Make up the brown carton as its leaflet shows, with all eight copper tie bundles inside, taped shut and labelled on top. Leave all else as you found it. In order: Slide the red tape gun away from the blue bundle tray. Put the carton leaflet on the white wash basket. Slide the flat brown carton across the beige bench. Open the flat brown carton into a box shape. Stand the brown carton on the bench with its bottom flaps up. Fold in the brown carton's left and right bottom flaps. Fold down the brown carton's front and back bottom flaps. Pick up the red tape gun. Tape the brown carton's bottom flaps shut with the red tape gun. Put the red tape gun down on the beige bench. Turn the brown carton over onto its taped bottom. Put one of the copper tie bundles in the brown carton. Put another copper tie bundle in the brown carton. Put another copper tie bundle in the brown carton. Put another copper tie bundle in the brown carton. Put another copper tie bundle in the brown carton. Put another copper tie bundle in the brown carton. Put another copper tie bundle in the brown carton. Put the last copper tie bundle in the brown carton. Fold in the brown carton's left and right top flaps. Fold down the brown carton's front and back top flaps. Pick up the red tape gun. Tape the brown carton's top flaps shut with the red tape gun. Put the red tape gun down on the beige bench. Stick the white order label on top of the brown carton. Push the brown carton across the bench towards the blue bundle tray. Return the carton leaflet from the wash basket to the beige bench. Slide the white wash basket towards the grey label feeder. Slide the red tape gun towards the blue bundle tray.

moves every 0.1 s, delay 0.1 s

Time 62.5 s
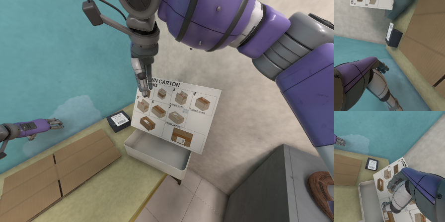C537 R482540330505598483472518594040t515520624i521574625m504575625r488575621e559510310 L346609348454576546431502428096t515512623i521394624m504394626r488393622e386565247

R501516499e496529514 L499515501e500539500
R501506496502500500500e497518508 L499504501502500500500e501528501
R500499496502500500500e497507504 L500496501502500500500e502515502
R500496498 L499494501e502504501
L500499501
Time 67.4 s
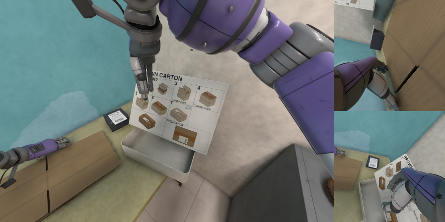C537 R483538322505598483472518594040t515520624i521574625m504575625r488575621e559513309 L357628333458580544431504428096t515512623i521395624m504394626r488393622e393582233

L521499480495503495500t501501500
L521500480495503494500
L521500480494503494500
L521500480494503494500
L521499479494503495500
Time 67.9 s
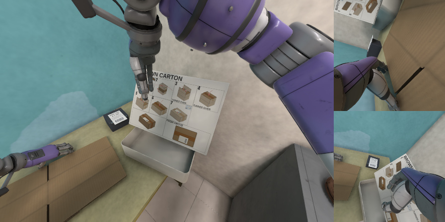C537 R483538322505598483472518594040t515520624i521574625m504575625r488575621e559513309 L368628322468587538428503431096t515512623i521395624m504394626r488393622e390581222

L521499479494503495500
L520499479494503495500
L520500479494503494500
L520500478494503494500
L520500478494503495500
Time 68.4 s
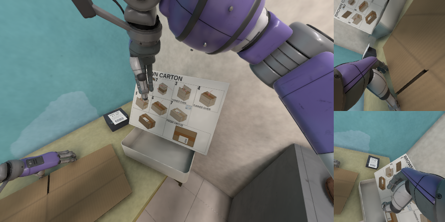C537 R483538322505598483472518594040t515520624i521574625m504575625r488575621e559513309 L379628311478593530425503434096t515513623i521395624m504394626r488393622e388578213

L520500478493503495500i500499500
L519500478493503495500
L519500478494503495500
L519500478494503495500
L513500484495502496500i500501500
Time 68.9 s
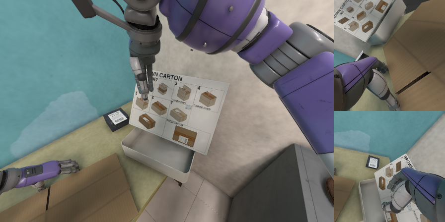C537 R483538322505598483472518594040t515520624i521574625m504575625r488575621e559513309 L389628300487597521422502438096t515513623i521394624m504394626r488393622e387574206

hold
hold
hold
hold
hold
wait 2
